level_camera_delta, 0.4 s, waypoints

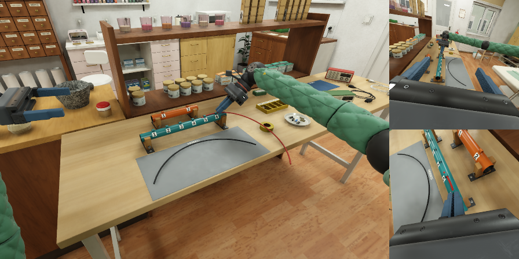R 107 410 748, -68 71 -19, -26 1 96, 3. L -346 229 465, 93 7 35, 35 5 -94, 110. Camera 1340, 0 56 83, 100 0 0

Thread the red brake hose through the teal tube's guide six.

R499499500501500500521 L500500500500500500500
